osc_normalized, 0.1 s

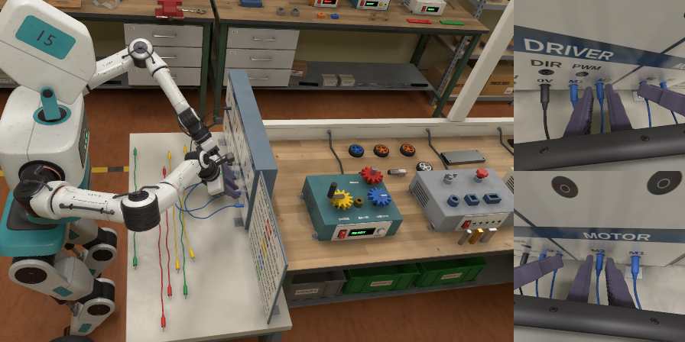R 626 -80 96, 57 21 -79, 0 -97 -26, 22. L 627 19 80, 57 -41 -71, 0 -87 50, 22. Base. Camera 353 -1101 1204, 23 69 -68, 97 -19 13

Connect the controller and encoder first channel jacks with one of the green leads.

[0.000, 0.000, 0.000, 0.000, 0.000, 0.000, 0.66, 0.000, 0.000, 0.000, 0.000, 0.000, 0.000, 0.66, 0.000, 0.000, 0.000]
